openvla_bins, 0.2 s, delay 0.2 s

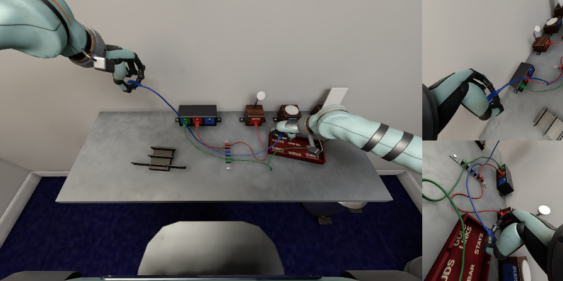R 262 -14 619, 13 40 91, -84 -45 31, 2, tips 16 28 91, 16 48 91, 5 38 52. L -184 -135 400, 2 55 84, -29 80 -52, 5, tips 16 -26 91, 17 -50 91, 6 -38 53. Base. Head 0 50. Camera 557, 0 -54 -84

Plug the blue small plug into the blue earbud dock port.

140 125 131 128 115 109 0 128 128 128 128 128 128 128 128 128 134 135 139 128 130 130 0 128 128 127 127 127 129 128 128 128 128 128 128 128 128
